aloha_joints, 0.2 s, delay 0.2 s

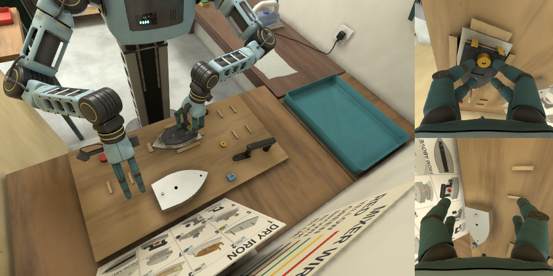R joints 30 45 -28 112 -140 92 34, 534 -269 934, 43 -3 -90, -90 -2 -43, 112, tips 19 -64 131, 19 64 131, -19 64 131, -19 -64 131. L joints 61 26 -80 107 -118 77 96, 408 -21 874, 9 -27 -96, 95 30 0, 28, tips 19 22 132, 19 -22 131, -19 -21 131, -19 21 131. Torso joints 711. Base. Camera 803 -249 1507, -42 36 -83, 49 86 13
[1.060, 0.455, -1.398, 1.872, -2.056, 1.351, 1.671, 0.25, 0.019, 0.022, 0.132, 0.019, -0.022, 0.131, -0.019, -0.021, 0.131, -0.019, 0.021, 0.131, 0.530, 0.791, -0.495, 1.951, -2.443, 1.599, 0.595, 1.00, 0.019, -0.064, 0.131, 0.019, 0.064, 0.131, -0.019, 0.064, 0.131, -0.019, -0.064, 0.131, 0.711, 0.000, 0.000, 0.000]

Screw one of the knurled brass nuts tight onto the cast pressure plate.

[0.967, 0.367, -1.365, 1.902, -2.376, 1.568, 2.616, 0.14, 0.019, 0.015, 0.131, 0.019, -0.015, 0.131, -0.019, -0.017, 0.131, -0.019, 0.017, 0.132, 0.530, 0.790, -0.495, 1.950, -2.443, 1.600, 0.595, 1.00, 0.019, -0.064, 0.131, 0.019, 0.064, 0.131, -0.019, 0.064, 0.131, -0.019, -0.064, 0.131, 0.711, 0.000, 0.000, 0.000]
